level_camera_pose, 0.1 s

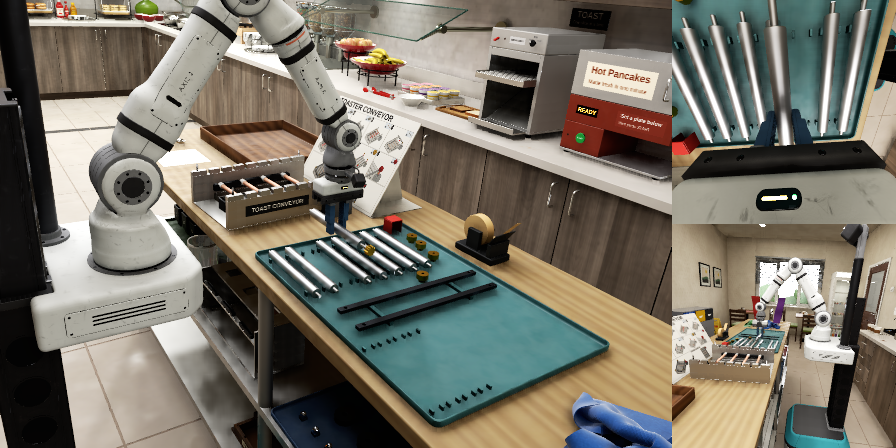R 32 540 1240, 1 100 0, -84 0 -54, 22. Base. Camera 635, 2 39 92, 100 -6 0
R508635560501600500416500446022 B500500500

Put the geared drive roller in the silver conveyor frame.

R514630573501600500417500444000
